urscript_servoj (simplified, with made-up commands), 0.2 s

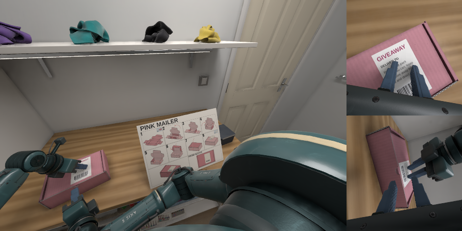R joints 36 0 -88 90 -41 -81 0, 458 115 105, 97 13 -22, 23 -2 97, 30. L joints 51 23 -51 75 55 -70 -9, 604 101 90, 33 -34 -88, -71 -71 0, 26. Torso joints 500. Base. Head -37 34. Camera 100 -54 586, 66 -50 -57, -60 -80 0
right: servoj([0.6299, 0.0057, -1.5331, 1.5623, -0.7102, -1.4086, -0.0032])
right: rq_move(186)
left: servoj([0.8972, 0.4062, -0.8924, 1.3140, 0.9552, -1.2270, -0.1525])
left: rq_move(195)
set_torso([0.500])
set_base([0.000, 0.000, 0.0000])
set_head([-0.6492, 0.6007])

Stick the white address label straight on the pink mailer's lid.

right: servoj([0.6047, -0.0005, -1.5555, 1.6028, -0.7343, -1.4597, -0.0166])
left: servoj([0.8947, 0.4002, -0.8941, 1.2955, 0.9564, -1.2168, -0.1638])
set_base([0.000, 0.000, 0.0004])
